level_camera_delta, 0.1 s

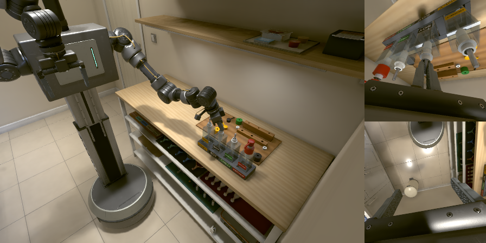R -412 309 607, 0 100 0, 75 0 66, 110. L 192 627 753, 43 90 0, -2 1 100, 7. Base. Camera 819, -1 61 79, 100 2 0

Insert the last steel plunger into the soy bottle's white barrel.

R500500500 L500500500500500500514 B500500500
